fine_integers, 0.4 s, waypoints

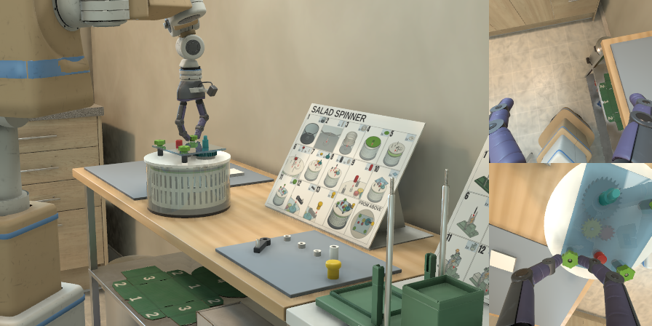R 506 -227 181, 1 0 -100, -95 31 -1, 21, tips 0 -20 145, 0 18 146. L 419 273 251, 34 30 -89, 67 -74 0, 126, tips 0 95 133, 0 -94 134. Base. Camera -1197 -1069 500, 91 37 -21, 37 -93 -1
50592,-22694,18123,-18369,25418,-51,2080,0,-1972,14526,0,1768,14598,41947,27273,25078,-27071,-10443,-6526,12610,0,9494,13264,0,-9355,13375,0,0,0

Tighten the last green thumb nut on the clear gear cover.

50679,-22682,18154,-4704,31039,38,317,0,-456,14011,0,-410,13768,41943,27283,25079,-27069,-10442,-6527,12610,0,9494,13267,0,-9464,13315,-2,-1,-2
